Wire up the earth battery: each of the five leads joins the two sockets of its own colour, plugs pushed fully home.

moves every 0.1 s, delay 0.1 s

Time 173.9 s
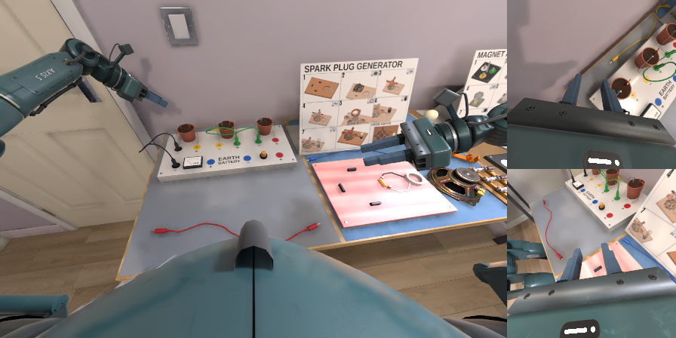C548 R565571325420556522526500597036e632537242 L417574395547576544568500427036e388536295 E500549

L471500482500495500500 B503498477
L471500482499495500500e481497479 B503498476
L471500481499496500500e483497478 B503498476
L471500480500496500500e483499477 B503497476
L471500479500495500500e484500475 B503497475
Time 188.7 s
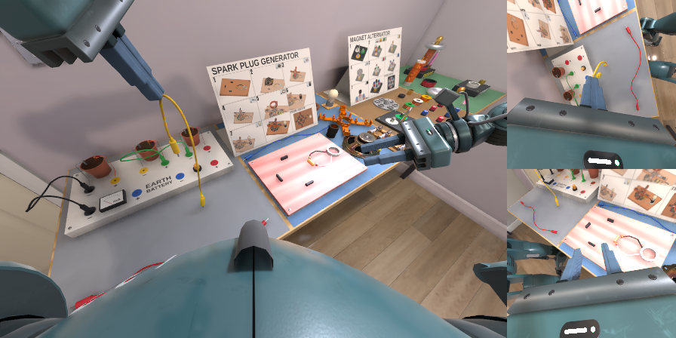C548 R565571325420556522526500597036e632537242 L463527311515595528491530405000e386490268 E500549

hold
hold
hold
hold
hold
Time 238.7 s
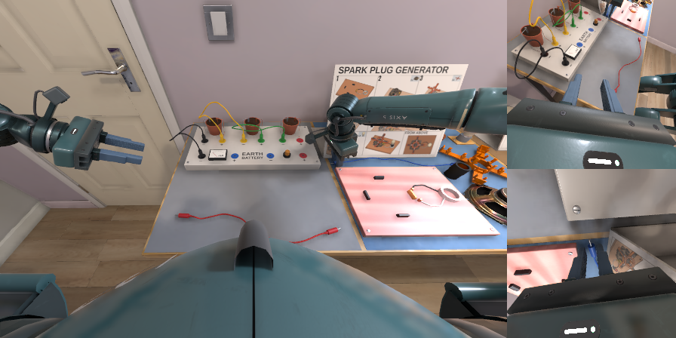C548 R571607352530595506481500598019e602527297 L431570326580556522527500404036e363536242 E500549

R500505500
R500500500
hold
hold
hold
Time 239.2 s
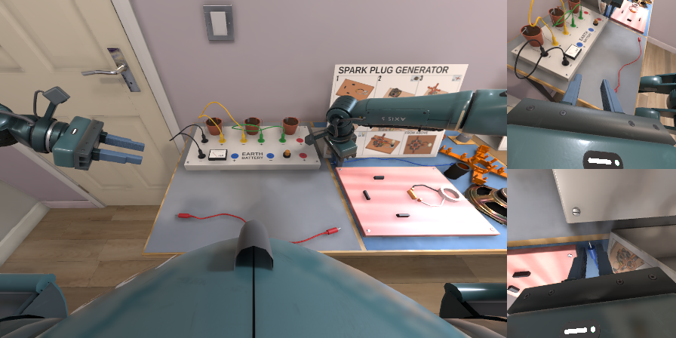C548 R571608352530595506481500598019e602528297 L431570326580556522527500404036e363536242 E500549

hold
hold
R500500500500500500481
hold
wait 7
R500498500
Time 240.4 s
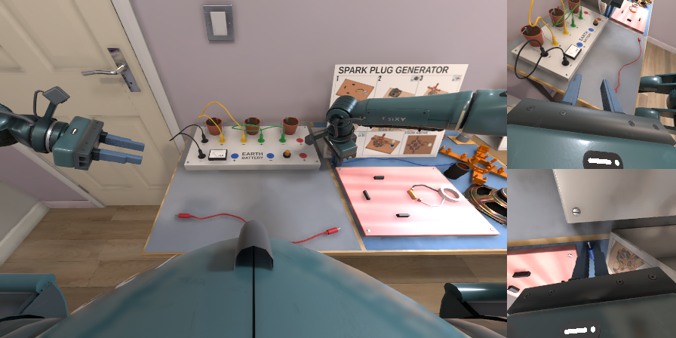C548 R571608352530595506481500598010e602528297 L431570326580556522527500404036e363536242 E500549

R499496500
R498492499
R496489497500499500500
R491486494500497501500
R486484491500495500500
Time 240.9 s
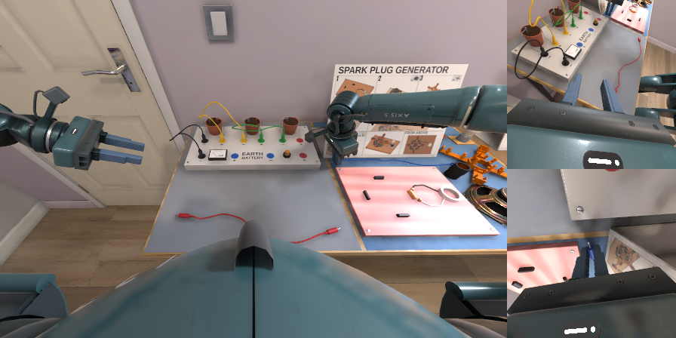C548 R570604351530595506480500598010e602526297 L431570326580556522527500404036e363536242 E500549

R480486488500494500500
R473489486500493500500
R470492483500493500500
R469495481500493500500
R468498481500492500500
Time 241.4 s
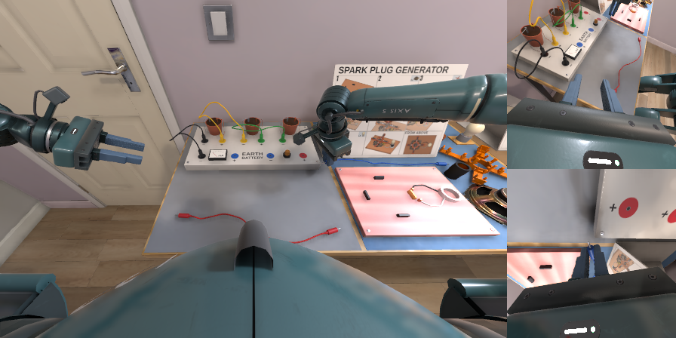C548 R557598343529595510468499595010e601523297 L431570326580556522527500404036e363536242 E500549

R468500481500493500500
R468503481499494500500e484497510
R469505481499495500500e481498511
R470506481500496500500e480500511
R472508482500496500500
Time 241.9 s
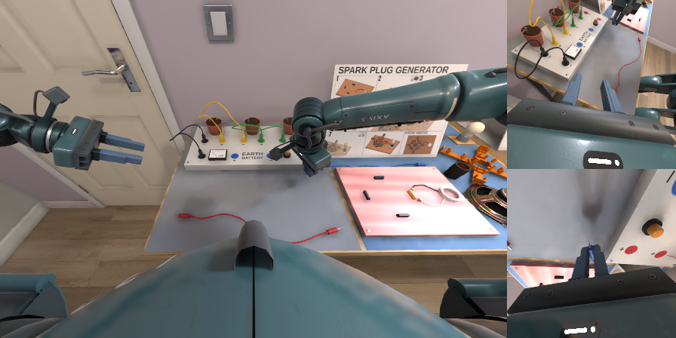C548 R539599333528595513457500591010e593521302 L431570326580556522527500404036e363536242 E500549

R475509485500497500500
R478510487500498501500
R483511490
R488510493500499500500
R492507496
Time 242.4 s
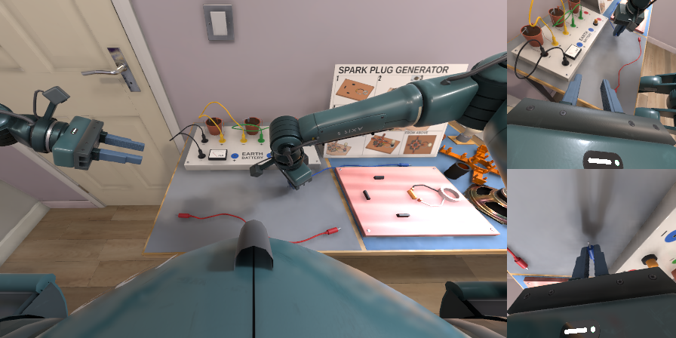C548 R528604326527595515454499589010e583524307 L431570326580556522527500404036e363536242 E500549

R495505498
hold
R500501499
hold
hold
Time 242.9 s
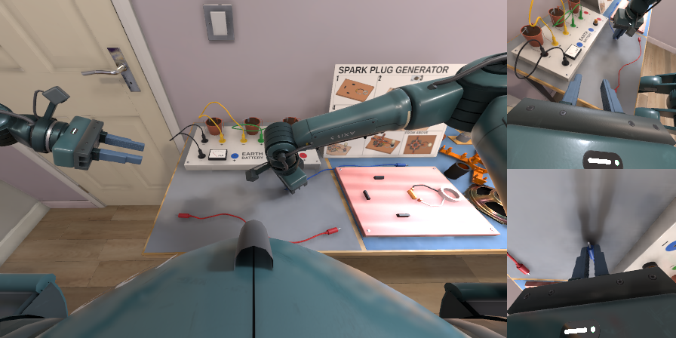C548 R526606325527595515453500588010e581525309 L431570326580556522527500404036e363536242 E500549

hold
R500501500
R500503500
R500505500
R500505500
R500505500
R500505500
